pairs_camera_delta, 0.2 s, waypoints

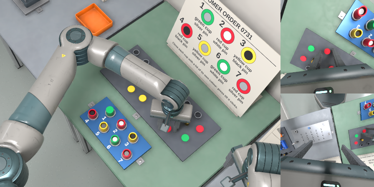R 271 259 1049, -1 45 89, -30 -85 43, 128. L 97 120 1342, -1 45 89, -99 -16 7, 42. Camera 1267, 1 -45 -89

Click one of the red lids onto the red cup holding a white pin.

L: position x=+0 y=+0 z=+0 grip=-13
